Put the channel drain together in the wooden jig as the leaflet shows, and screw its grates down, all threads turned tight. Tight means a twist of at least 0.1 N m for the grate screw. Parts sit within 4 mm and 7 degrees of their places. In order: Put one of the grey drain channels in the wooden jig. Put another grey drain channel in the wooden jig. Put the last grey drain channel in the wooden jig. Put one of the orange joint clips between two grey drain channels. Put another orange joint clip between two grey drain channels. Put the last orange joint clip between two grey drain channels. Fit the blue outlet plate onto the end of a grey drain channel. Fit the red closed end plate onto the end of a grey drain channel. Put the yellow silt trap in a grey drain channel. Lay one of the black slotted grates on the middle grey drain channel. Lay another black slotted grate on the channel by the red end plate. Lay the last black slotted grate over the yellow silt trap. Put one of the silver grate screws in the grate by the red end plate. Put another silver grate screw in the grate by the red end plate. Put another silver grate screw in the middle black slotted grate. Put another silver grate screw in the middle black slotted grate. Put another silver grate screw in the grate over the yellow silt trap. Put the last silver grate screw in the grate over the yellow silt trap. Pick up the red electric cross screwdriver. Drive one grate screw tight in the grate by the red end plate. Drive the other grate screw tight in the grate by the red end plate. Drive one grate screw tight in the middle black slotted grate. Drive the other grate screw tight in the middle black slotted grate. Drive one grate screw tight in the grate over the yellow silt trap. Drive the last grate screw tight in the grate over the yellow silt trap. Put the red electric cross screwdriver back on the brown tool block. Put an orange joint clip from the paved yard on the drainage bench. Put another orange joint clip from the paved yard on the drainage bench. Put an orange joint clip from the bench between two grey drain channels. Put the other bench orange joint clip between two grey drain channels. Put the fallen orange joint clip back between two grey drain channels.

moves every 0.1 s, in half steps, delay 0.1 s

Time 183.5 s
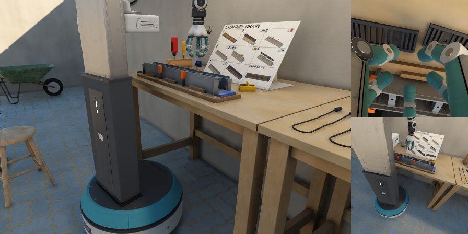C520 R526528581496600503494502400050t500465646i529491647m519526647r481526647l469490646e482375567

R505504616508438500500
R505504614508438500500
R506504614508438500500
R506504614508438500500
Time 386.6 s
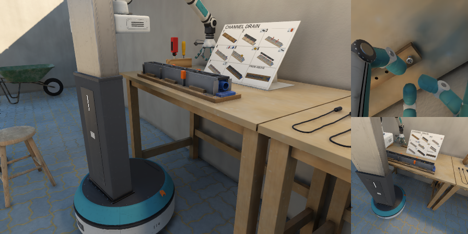C520 R556547681500600500587500549023t500480633i613463629m511515633r489516632l388463630e492432621

R500496494
hold
hold
R500502498
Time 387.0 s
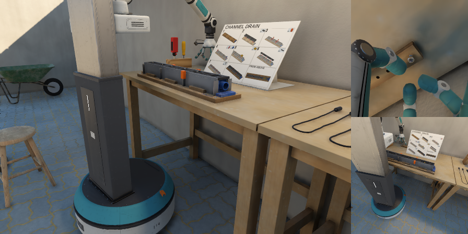C520 R556547681500600500587500549023t500480633i613463629m511515633r489516632l388463630e492431621

R500522498
R501542498
R501544498
R500536498
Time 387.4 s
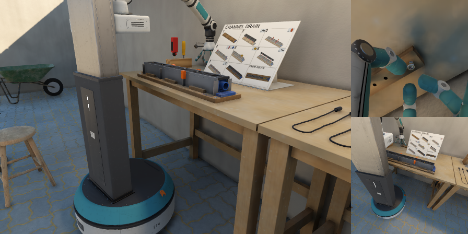C520 R557554681500600500587500549023t500480633i613463629m511515633r489516632l388463630e493437622

R500518498
hold
hold
R499498496
Rt500502500m499498499r500499500
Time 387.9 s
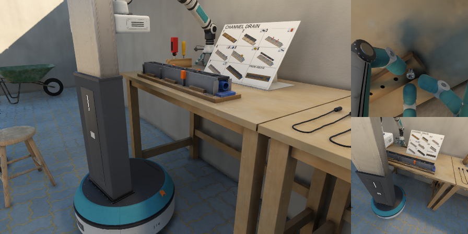C520 R557557681500600500587500549023t500480633i613463629m511515633r489516632l388463630e493439622

Rt500505500m497496499r502496500
Rm497496500
Rt500505500m497496500r503496500
Rt500505500m497496500r503496500
Rt500505500m497496500r503496500
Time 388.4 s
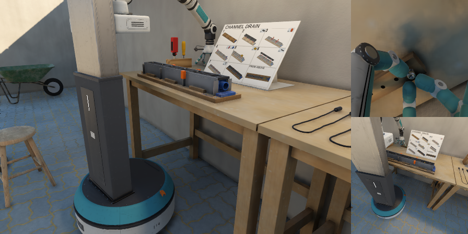C520 R557557681500600500587500549012t500486633i613463629m508511633r491512632l388463630e493439622

Rt500505500m497496500r503496500
Rt500501500m499500500r503496500
Rm500500499r504496499
Rt500502498i500501500m498498498r501499498
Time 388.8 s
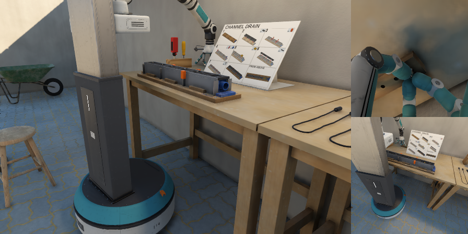C520 R557557681500600500587500549006t500489633i613463629m507509634r493509634l388463630e493439622

Rt500505497i498501502m497496497r502498497l501501501
Ri495502505m496496497l503501503
Ri494502505l505502504
Ri494502505l505502504
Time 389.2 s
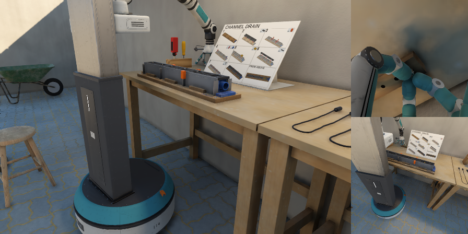C520 R557557681500600500587500549005t500490633i611464631m507509633r494508632l389464631e493439622

Rl504501504
Ri495502504l506502504
hold
hold
